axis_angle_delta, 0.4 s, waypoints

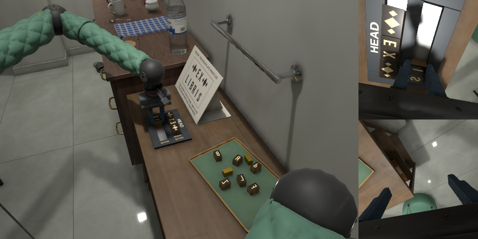R 869 -175 219, 0 0 -100, 0 -100 0, 110. L 612 478 33, -2 -1 -100, -96 -28 3, 29. Camera 741 -351 711, -4 77 -64, 100 0 -7

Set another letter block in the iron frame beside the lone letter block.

right position: 0.0 0.0 0.0; rotation: 0.79 -0.62 -0.04 0.1
left position: -0.1 0.2 -0.3; rotation: 0.30 -0.95 -0.02 1.2; gripper: 1.5
